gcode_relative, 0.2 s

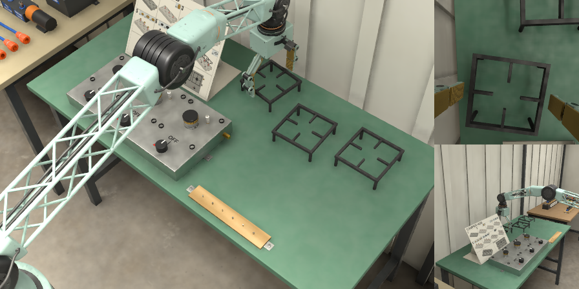R 1125 58 46, 0 0 -100, -99 13 0, 176. Camera 22 -810 1435, 43 46 -78, 67 -74 -6

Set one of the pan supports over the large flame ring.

G91 G1 X0.2 Y-0.3 Z-1.7
